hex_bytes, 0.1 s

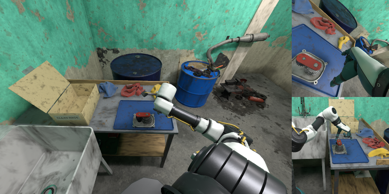R 84 528 509, 0 100 0, 0 0 100, 71, tips 15 -12 123, 15 104 124, 6 44 74, -10 40 66, -22 39 60. Base. Head -39 41. Camera 1473, 1 67 74, 100 -1 0

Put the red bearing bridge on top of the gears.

done
